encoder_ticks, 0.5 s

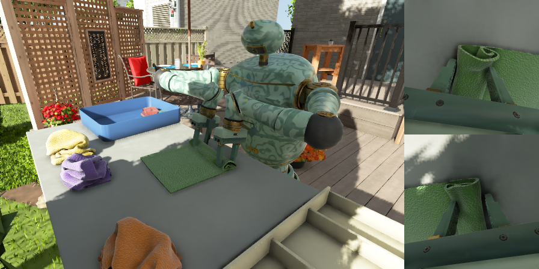R joints 113 25 -95 131 -137 112 164, 425 -74 819, 22 -6 -97, -97 7 -23, 44. L joints 106 33 -88 129 116 -115 37, 451 105 820, 19 2 -98, 98 -11 19, 51. Torso joints 152. Base. Camera 975 620 1232, -58 -72 -39, -78 62 1
3329,2330,969,3536,486,3324,3915,44,3259,2428,1042,3516,3368,740,2469,51,152,0,0,2048

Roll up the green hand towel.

3339,2327,953,3548,449,3324,3929,27,3250,2431,1043,3526,3324,739,2469,30,151,0,0,2048
